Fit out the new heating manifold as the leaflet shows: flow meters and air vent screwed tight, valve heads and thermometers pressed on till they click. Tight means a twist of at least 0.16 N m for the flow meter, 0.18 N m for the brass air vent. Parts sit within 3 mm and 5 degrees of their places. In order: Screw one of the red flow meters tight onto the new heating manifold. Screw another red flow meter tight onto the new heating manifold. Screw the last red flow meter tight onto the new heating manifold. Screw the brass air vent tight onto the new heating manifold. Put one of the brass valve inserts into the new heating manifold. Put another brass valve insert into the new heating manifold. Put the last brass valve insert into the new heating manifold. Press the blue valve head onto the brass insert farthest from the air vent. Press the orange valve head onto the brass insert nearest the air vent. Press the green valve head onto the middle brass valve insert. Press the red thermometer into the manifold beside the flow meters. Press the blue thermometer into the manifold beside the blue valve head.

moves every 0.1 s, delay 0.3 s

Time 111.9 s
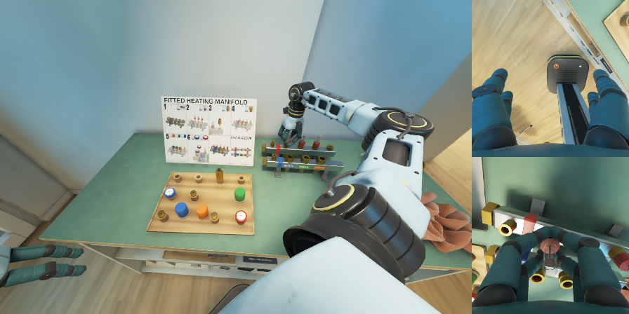C544 R561609391500600499599500511000t519495630i519505631m481504630r481495631e590551321 L415584257500600499575500566111t519566631i519434631m481434631r481566631e386556192 E459544

R500498499500575500500
R500498499501575499500
R500498499501575499500m500465472
R500498499501575499500
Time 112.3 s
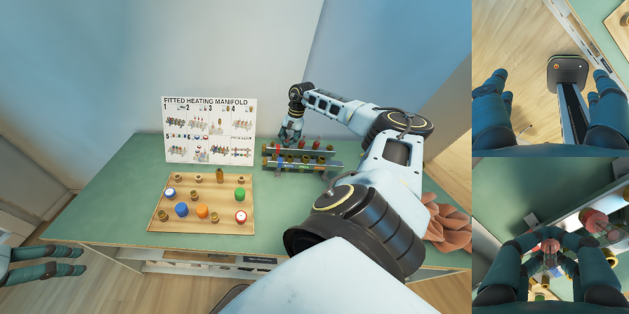C544 R561609391500600499576500435000t519495630i519505631m481505630r481495631e590551321 L415584257500600499575500566111t519566631i519434631m481434631r481566631e386556192 E459544

R500498499500576500500
R500498499500576500500
R500498499500576500500
R500498499500575500500
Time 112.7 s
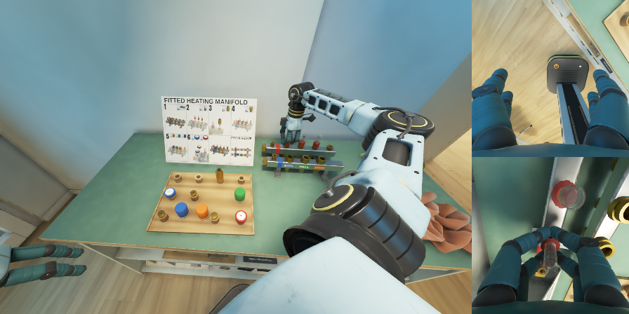C544 R561609391500600500504500400000t519495630i519505631m481505630r481495631e591551321 L415584257500600499575500566111t519566631i519434631m481434631r481566631e386556192 E459544

R500498499500575499500
R500498499500575499500
R500498499500575499500
R500498499501576500500
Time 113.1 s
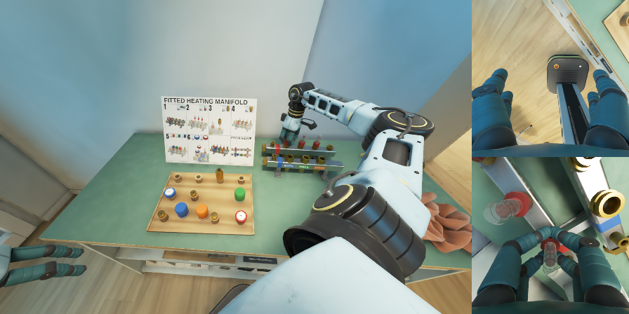C544 R561610391500600500429499429000t519495630i519505631m481505630r481495631e591551321 L415584257500600499575500566111t519566631i519434631m481434631r481566631e386556192 E459544

R500498499501576500500
R500498499501574500500
R500498499500564500500
R500498498500551500500i500465472m500465473r500536471
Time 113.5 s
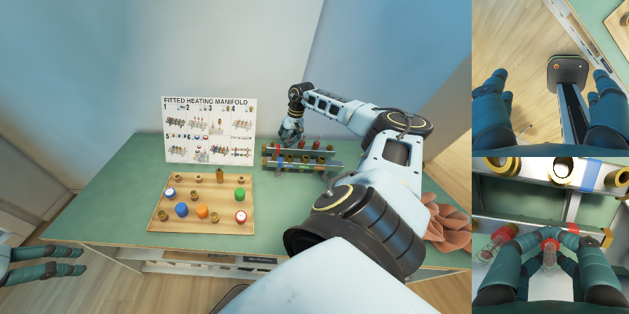C544 R561610391500600500400500504000t519495630i519505631m481504630r481495631e590551321 L415584257500600499575500566111t519566631i519434631m481434631r481566631e386556192 E459544

R500498498500532500500t500516490i500473481m500474482r500528480
R500498498500517500500t500502498i500493495m500493495r500508494
Rt500491501i500508500m500508500r500492499
Rt499491502i500510501m500510501r500491500
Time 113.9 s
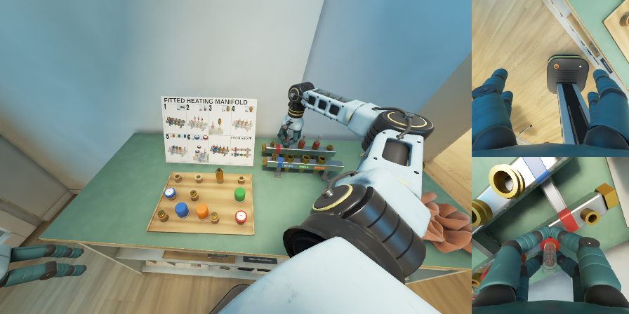C544 R561610391500600500424500565000t519495630i519505631m481504630r481495631e590551321 L415584257500600499575500566111t519566631i519434631m481434631r481566631e386556192 E459544

hold
Ri500508501m500507501r500493501
Ri500503500m500503500r500497500
Rt500499500m500501500r500499500
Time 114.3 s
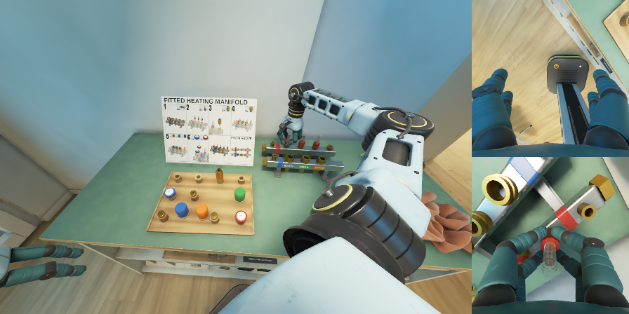C544 R561609391500600500431500572004t519489630i519509630m481509630r481491630e590551320 L415584257500600499575500566111t519566631i519434631m481434631r481566631e386556192 E459544

R500500499500496500500
R500499499500492500500
R500499499500489500500
R500499498500488500500
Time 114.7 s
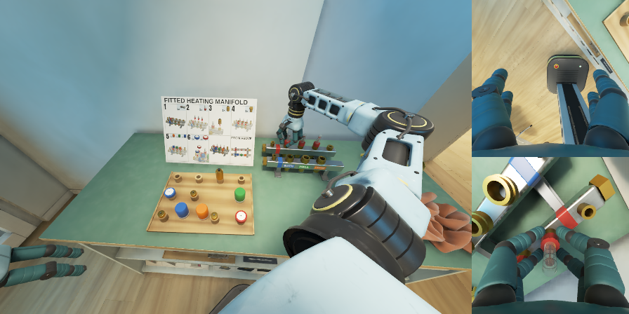C544 R561609391500600500431500572014t518486632i519515631m481515631r481485631e591551321 L415584257500600499575500566111t519566631i519434631m481434631r481566631e386556192 E459544

R500499498500488500500
R500499498500485500500
R500499498500469500500
R500499498500450500500
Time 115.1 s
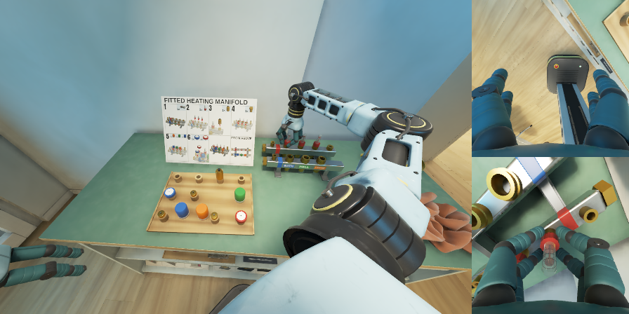C544 R561609391500600499423500564014t518485631i519515631m481515631r481485631e590551321 L415584257500600499575500566111t519566631i519434631m481434631r481566631e386556192 E459544

R500499498500435500500
R500499499500428501500
R500499499500425501500
R500499499500425501500
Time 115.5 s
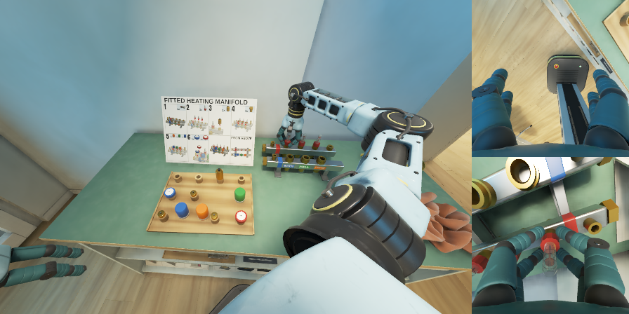C544 R561609391500600499405500532014t518485631i519515631m481515631r481485631e590551321 L415584257500600499575500566111t519566631i519434631m481434631r481566631e386556192 E459544

R500499498500424500500
R500499498501424500500
R500499498501424500500
R500499498500425500500
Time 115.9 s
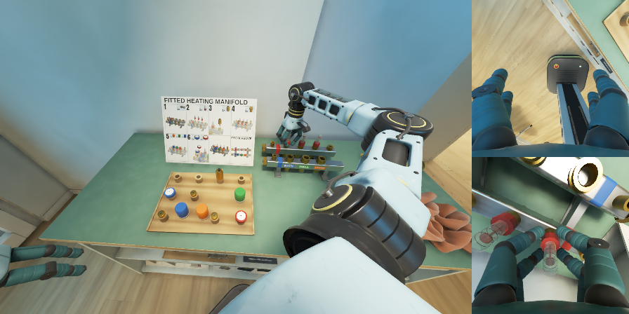C544 R561609391500600499411499454014t518485631i519515631m481515631r481485631e590551321 L415584257500600499575500566111t519566631i519434631m481434631r481566631e386556192 E459544

R501499499500425500500
R500499499500425500500
R500499499500424500500
R500499498500424500500
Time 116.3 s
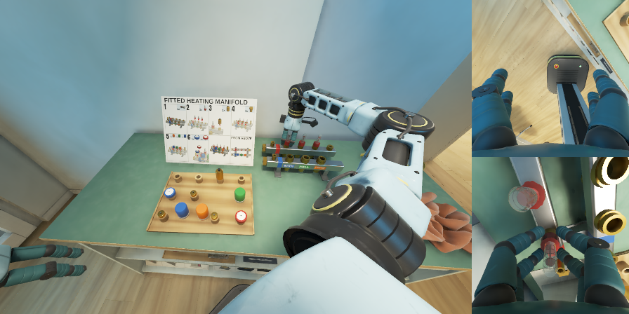C544 R561609391500600500464500407014t518485631i519515631m481515631r481485631e591551321 L415584257500600499575500566111t519566631i519434631m481434631r481566631e386556192 E459544

R500499498500424500500
R500499498500426501500t500494499i500506500m500506500r500494500
R500499498500436501500t500492499i500508500m500508500r500492500
R500499499500449501500t500493500r500492500
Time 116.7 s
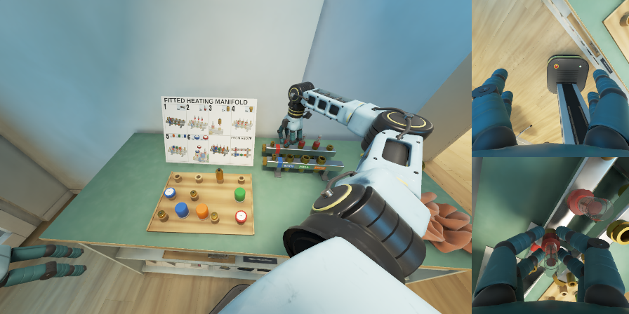C544 R561609391500600499553499415014t518485631i519515631m481515631r481485631e590551321 L415584257500600499575500566111t519566631i519434631m481434631r481566631e386556192 E459544

R500499499500468500500
R500499499500483500500
Rm500501500
R500499498
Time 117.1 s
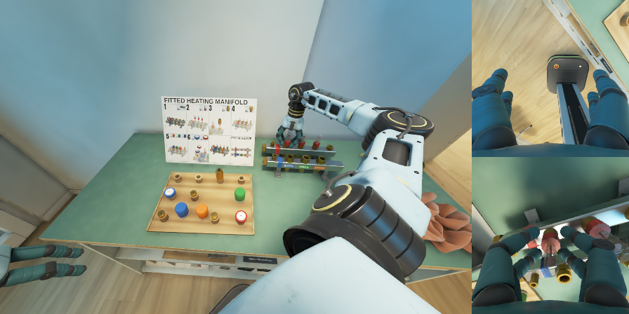C544 R561610391500600499595500467028t518478631i519522631m481522631r481478631e591551321 L415584257500600499575500566111t519566631i519434631m481434631r481566631e386556192 E459544

R500498495
R499499492
R498499488501500500500
R497499487t500506500i500494500m500494500r500505500
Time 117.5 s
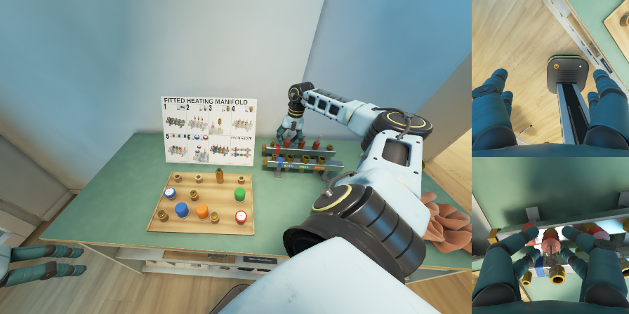C544 R561610391500600499597500477030t518477631i519523631m481523631r481477631e590551321 L415584257500600499575500566111t519566631i519434631m481434631r481566631e386556192 E459544

R498499488i500490500m500490500r500511500e505489494
R498499490t500506500i500493500m500495500r500510500
Rt500501500i500501500m500495500r500505500
R499499495t500506498i500492497m500494498r500505498
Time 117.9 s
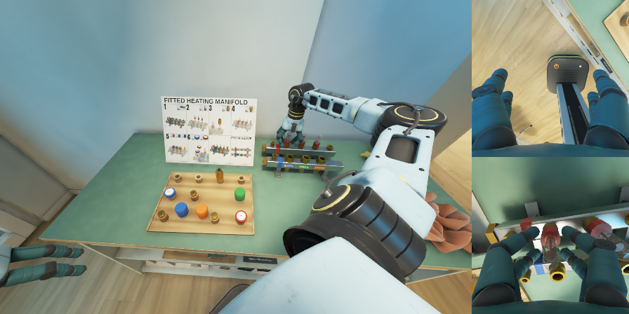C544 R560610389500600500597500477029t518478631i519523631m481522631r481477631e592547319 L415584257500600499575500566111t519566631i519434631m481434631r481566631e386556192 E459544

Rt500516493i500476489m500479490r500518491
Rt500524488i500463480m500469481r500530482
Rt500526487i500461477m500471481r500529481
Rt500525488i500462478m500477485r500523485
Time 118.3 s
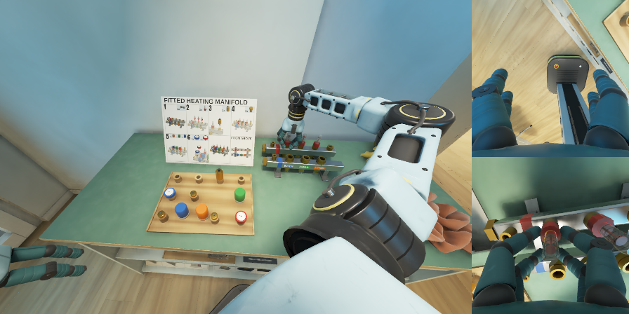C544 R560610387500600500597500477023t519481632i519520631m481513630r481487630e593545318 L415584257500600499575500566111t519566631i519434631m481434631r481566631e386556191 E459544

R500498497500501500500m500478486
R499498497500504500500i500463479
R499498497500509500500r500522486
R498498498500515500500
R497498498500521500500
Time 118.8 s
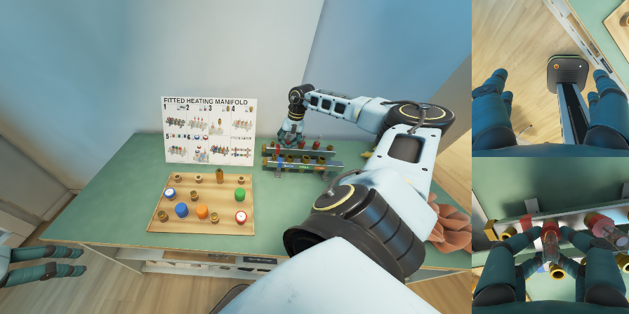C544 R559610386500600500597500477020t519483631i519519631m481505626r481495627e593545317 L415584257500600499575500566111t519566631i519434631m481434631r481566631e386556191 E459544

R496498498500524500500
R496498499500526500500
R496498499500527500500
R496498499500527500500
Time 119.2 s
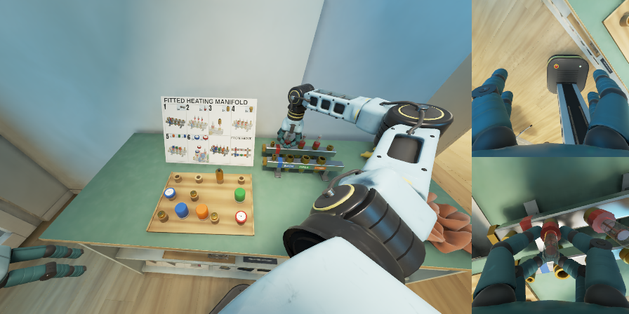C544 R559610387500600500593500464020t519483631i519519631m481505626r481495627e593546318 L415584257500600499575500566111t519566631i519434631m481434631r481566631e386556191 E459544

R496498500500527500500
R496498500500527500500
R496498500500527500500
R496498501500528500500
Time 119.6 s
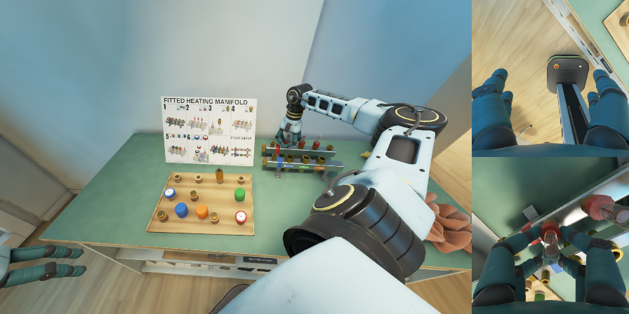C544 R558610387500600500580500440020t519483631i519519631m481505626r481495627e592547319 L415584257500600499575500566111t519566631i519434631m481434631r481566631e386556191 E459544

R496498501500528500500
R497498501500527500500
R497498501501527500500
R497498501501527500500
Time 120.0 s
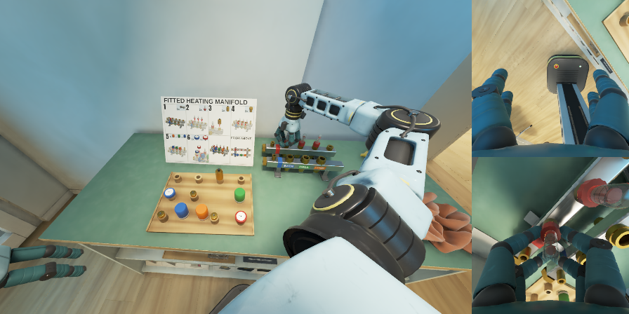C544 R557610388500600500559500419020t519483631i519519631m481505626r481495627e591549320 L415584257500600499575500566111t519566631i519434631m481434631r481566631e386556191 E459544

R497498502500527500500
R498498502500527500500
R498498502500527500500
R498498502501527500500t499524489i501463479
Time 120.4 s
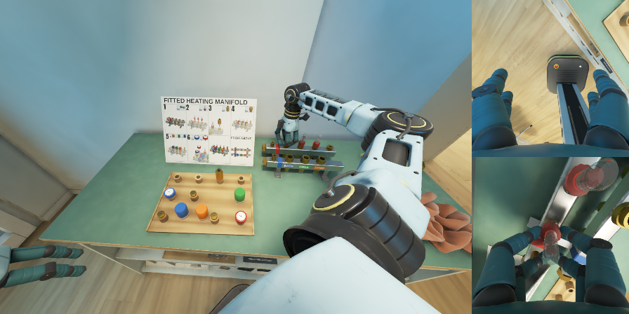C544 R556610389500600500537500407020t519483631i519519631m481505626r481495627e590551320 L415584257500600499575500566111t519566631i519434631m481434631r481566631e386556191 E459544

R498498502500527500500i501463479
R499498503500528500500i501463479
R499498503500528500500i501463479
R499498503501527500500i501463479
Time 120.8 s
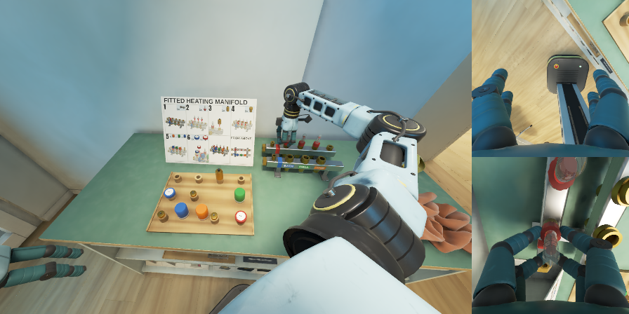C544 R556610391500600500505500400020t519483631i519519631m481505626r481495627e589554322 L415584257500600499575500566111t519566631i519434631m481434631r481566631e386556191 E459544

R499498503501527500500i501463479
R499498503501527500500i501463479
R500498503500528500500i501463479
R500498503500527500500
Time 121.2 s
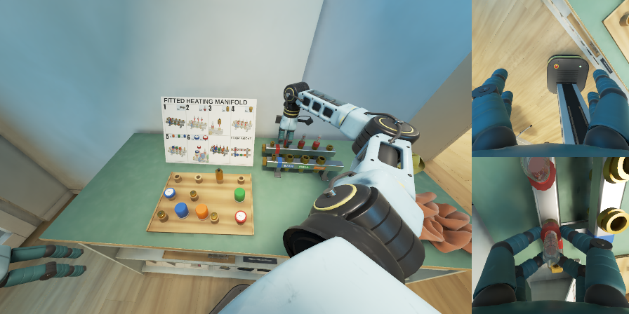C544 R556610392500600499476499403020t518483631i519519631m481505626r481495627e588556323 L415584257500600499575500566111t519566631i519434631m481434631r481566631e386556191 E459544

R500498502500522500500
R499498501501517500500
R499498501501513500500
R499499498500497500500
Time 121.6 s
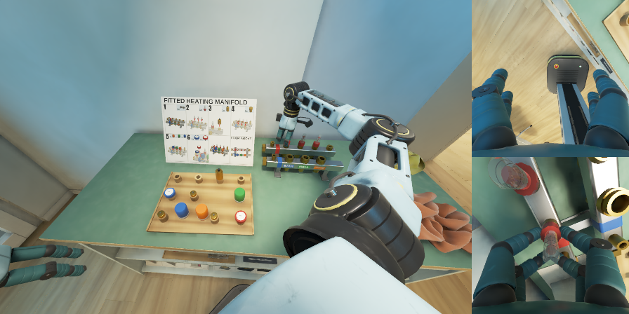C544 R557610393500600499449499414020t517483631i519519631m481505626r481495627e587557323 L415584257500600499575500566111t519566631i519434631m481434631r481566631e386557192 E459544

R499499498
hold
hold
hold
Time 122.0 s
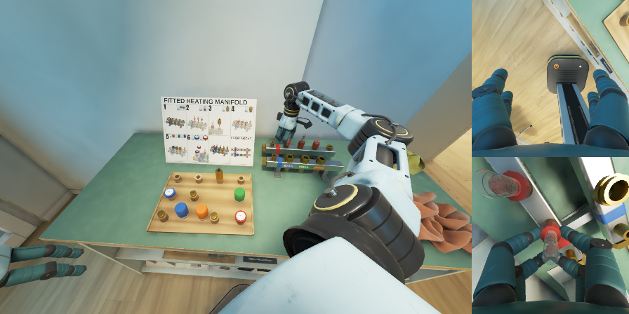C544 R557610394500600500438500421020t517483631i519519631m481505626r481495627e587557323 L415584257500600499575500566111t519566631i519434631m481434631r481566631e386557192 E459544

R500499499
hold
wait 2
R500499499500500500500
hold
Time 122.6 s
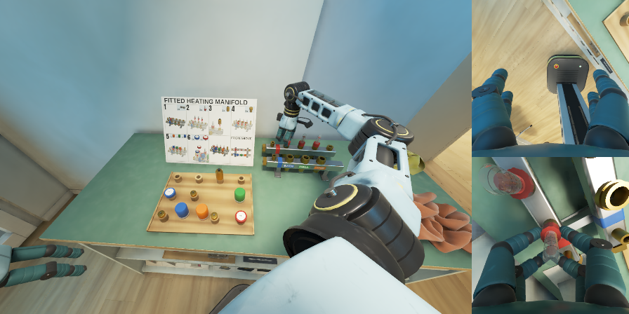C544 R557610394500600499443499418020t517483631i519519631m481505626r481495627e587557323 L415584257500600499575500566111t519566631i519434631m481434631r481566631e386557192 E459544

Rm500479486r500521486
Rm500480486r500520486
Rt501519492i500469484m500484489r500516489
Rt500507498i500487496m500495497r500505497
Rt500499500i500501500m500504500r500496500
Rt500497500i500503500m500506501r500494501
Rt500495500i500504500m500508501r500492501
Rt501494500i500505500m500513503r500487503
Rt501496500i500505499m500513503r500487503
R500499498i500501500m500511503
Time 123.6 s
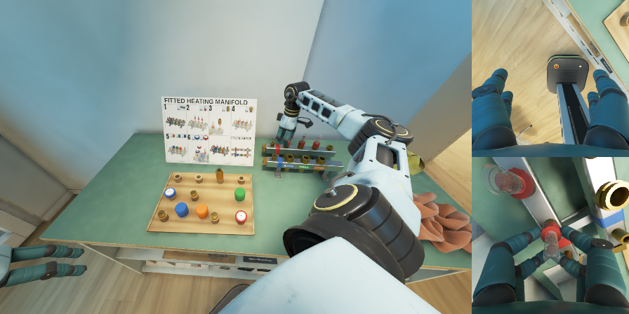C544 R557610394500600499444499417023t517481631i519521632m481507626r481493627e587557323 L415584257500600499575500566111t519566631i519434631m481434631r481566631e386556192 E459544

Rt501500500m500507502r500493502
Ri500498500
Rr500498501
hold
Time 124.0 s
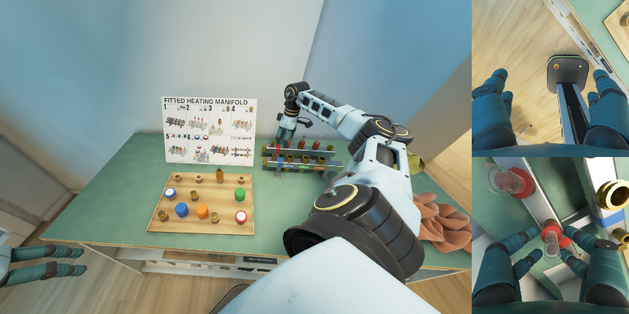C544 R557610394500600499443499418034t518476631i519526631m481519629r481480629e587557323 L415584257500600499575500566111t519566631i519434631m481434631r481566631e386556192 E459544

hold
R500491498r500501500
R499481498
R499467499
R498458498i500499500
R489454493500498500500t500504499i500493498m500494499r500506498
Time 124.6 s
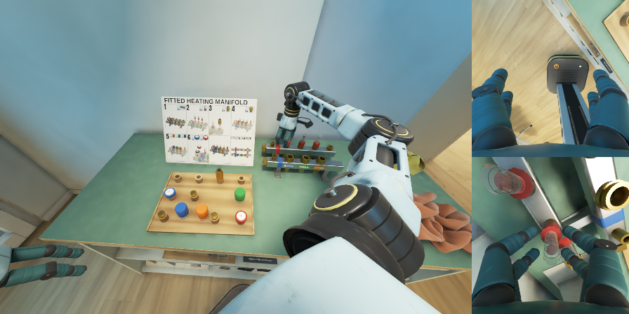C544 R557610394500600499443499418032t519476631i519524631m481524631r481475631e587557323 L415584257500600499575500566111t519566631i519434631m481434631r481566631e386556192 E459544

R477457485500494500500t499500500i500499500m500500501r500501500
R459467475500484500500t500504499i500493498m500494499r500507498
R443480466500472500500t500500501i500502501m500501501r500499501
R432493460500458500500
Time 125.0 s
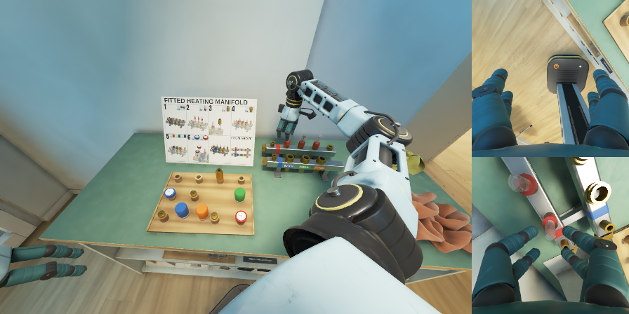C544 R556599393500600499444499417031t519476631i519523631m481523631r481477631e586557324 L415584257500600499575500566111t519566631i519434631m481434631r481566631e386556192 E459544

R427501457500446500500i500503501r500497501
R425507456499437501500e479516512
R425510456499432501500e473513515
R425514456499429501500e472509515
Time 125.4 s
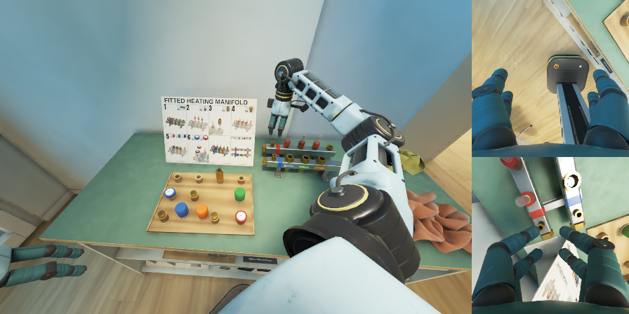C544 R541590385501600500466500406027t519478631i519521631m481521631r481480631e584558326 L415584257500600499575500566111t519566631i519434631m481434631r481566631e386556192 E459544

R425517457499428501500e466511516
R426521457499428501500e463510516
R429524458499429501500e458512515
R436527462500436501500
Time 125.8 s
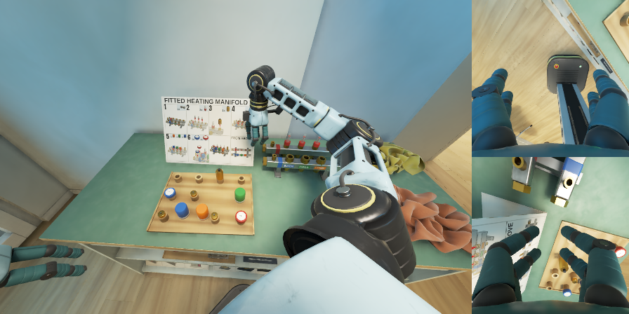C544 R521593373501600500525500403028t519478631i519522631m481522631r481478631e577563330 L415584257500600499575500566111t519566631i519434631m481434631r481566631e387556192 E459544

R445529467500444501500
R461527476500458501500
R476523484500471501500
R488515491500484501500
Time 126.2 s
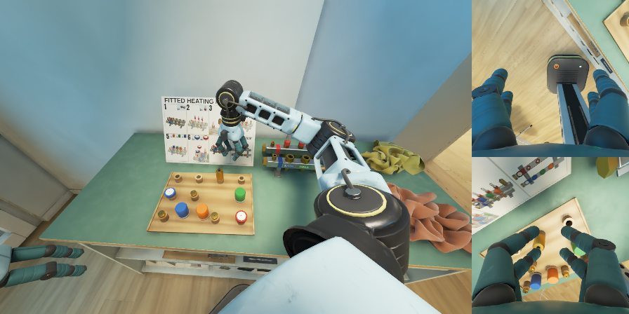C544 R498599361501600500585499448028t519478631i519522631m481522631r481478631e565566335 L416584257500600499575500566111t519566631i519434631m481434631r481566631e387556192 E459544

R495508496500492501500
R499503498
hold
hold
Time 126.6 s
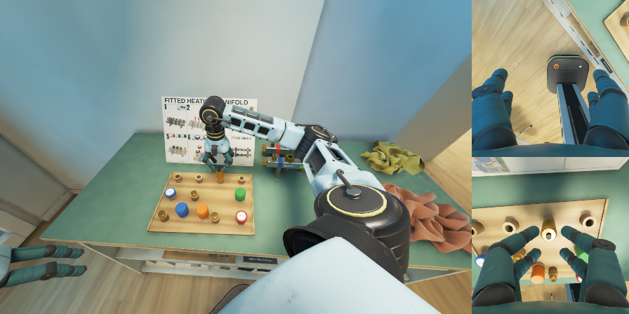C544 R486608353501600500600499492028t519478631i519522631m481522631r481478631e558570336 L416584257500600500575500566111t519566631i519434631m481434631r481566631e387556192 E459544

hold
R500507499t500504500i500496500m500496500r500504500
R500515499t500506498i500492498m500492498r500507498
R500523499t500503500i500496500m500497500r500504500
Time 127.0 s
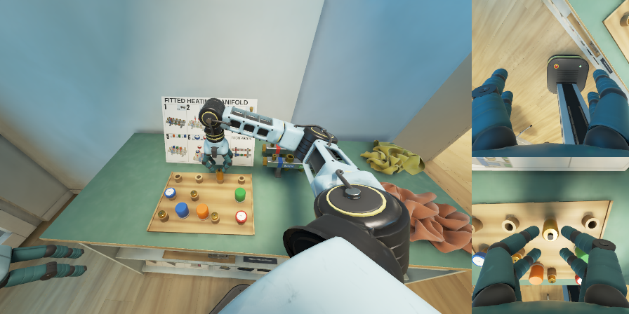C544 R485609353500600500600500495028t519478631i519522631m481522631r481478631e558570335 L416584257500600500575500566111t519566631i519434631m481434631r481566631e387556192 E459544

R501526499t500506498i500492498m500491497r500508498
R501523499t500503501i500497501m500497501r500502501
R501517499t500504501i500497501m500496501r500503501
Rt500503501i500498501m500498501r500502501
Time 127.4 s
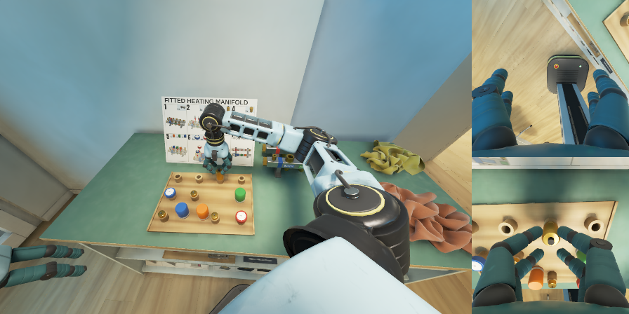C544 R485614353500600500600500495019t519482631i519517630m481517631r481483630e558571335 L416584257500600500575500566111t519566631i519434631m481434631r481566631e387556192 E459544

R500504499t500505500i500496500m500496500r500504500
Rt500506500i500495500m500495500r500505500
Rt500506500i500499500m500495500
Rt500500499i500501500m500501500r500504500
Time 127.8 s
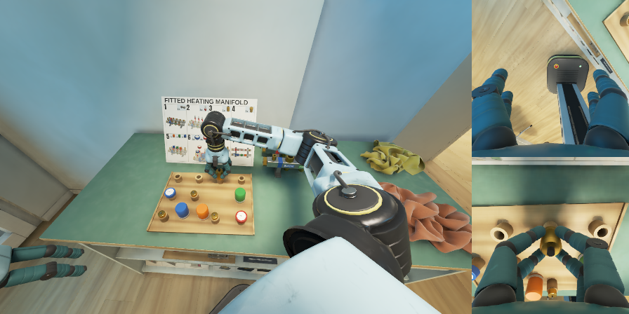C544 R485619353500600500600500495011t519487631i519514631m481513631r481486631e559573334 L416584257500600500575500566111t519566631i519434631m481434631r481566631e387556192 E459544

Rt500506497i500491496m500491496r500507497
Rt500515491i500475487m500477487r500521488
R501500500t500520490i500470483m500471483r500526484
R501498500i500473485
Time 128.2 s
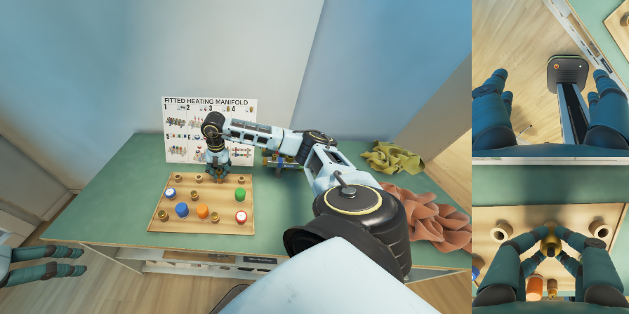C544 R485619353500600500600500495006t519490632i519513631m481511632r481489631e559573334 L416584257500600500575500566111t519566631i519434631m481434631r481566631e387556192 E459544

R501493499t499516492m500477486
R502486499
R507476498500499500500
R516468498500498500500
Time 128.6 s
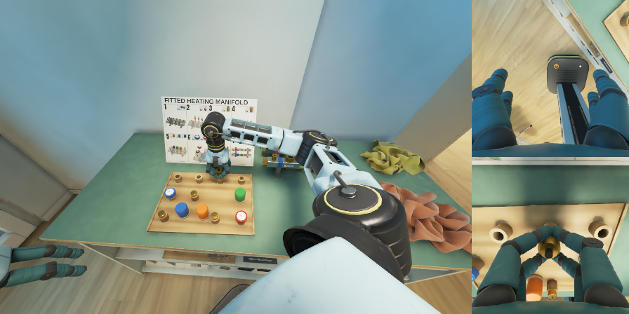C544 R485620353500600500600500495000t520496629i519507629m481505629r481493629e559573334 L416584257500600500575500566111t519566631i519434631m481434631r481566631e387556192 E459544

R531463498500495500500
R545462498500492500500t498516491i500473482m500474483r500527483
R557465499500489500500t498518489i500470479m500471480r500530480
R563469500499486500500t498521487i500467476m500468476r500532477
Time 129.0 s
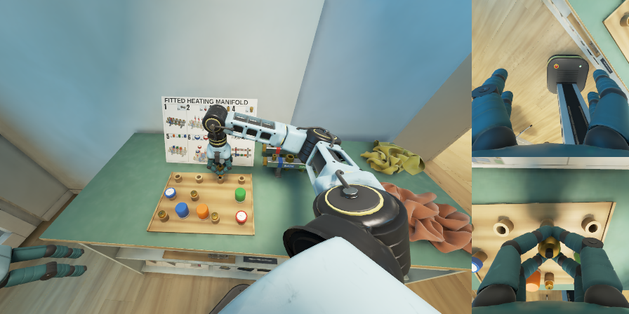C544 R487614353500600500600500496000t520496629i519507629m481505629r481493629e561571335 L416584257500600499575500566111t519566631i519434631m481434631r481566631e387556192 E459544

R567472502499484499500
R568475504499482499500
R568477506499482499500
R569479508499482500500
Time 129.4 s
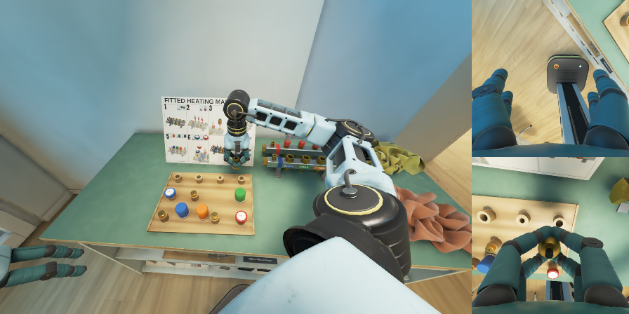C544 R505602353499600501600501508000t520496629i519507629m481505629r481493629e575563331 L416584257500600500575500566111t519566631i519434631m481434631r481566631e387556192 E459544

R569481509499482499500
R570483511500482499500
R569485513500482499500e525470459
R569486515500482500500e520478463
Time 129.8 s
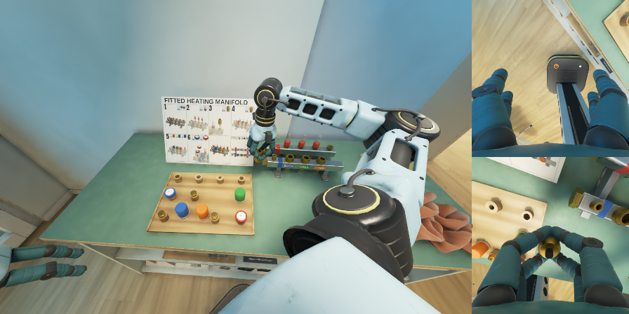C544 R526595355499600500596501527000t520496629i519507629m481504629r481493629e591550320 L415584257500600499575500566111t519566631i519434631m481434631r481566631e386557192 E459544

R568487516500482500500e515484468
R568489518500482500500e512489473
R568491520501482499500e508493480
R568493521501482499500
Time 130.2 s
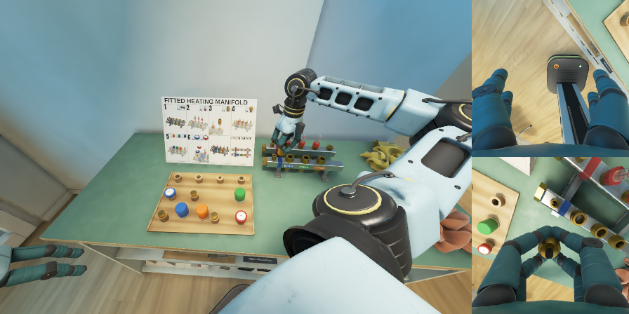C544 R548591360499600500589501546000t520496629i519507629m481504629r481493629e601539306 L415584257500600500575500566111t519566631i519434631m481434631r481566631e386557192 E459544

R567495523500482499500
R567497525500482499500
R565500527500482499500
R564504528501482499500
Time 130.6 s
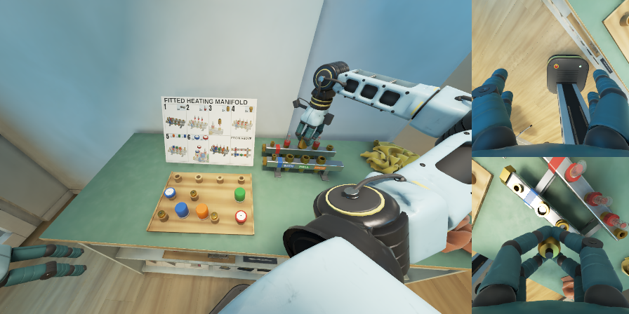C544 R567588366499600500580501560000t520496629i519507629m481504629r481493629e604536299 L415584257500600500575500566111t519566631i519434631m481434631r481566631e386556192 E459544

R563509529501483499500
R560515530501483499500
R552523528501485498500
R542530525501486498500
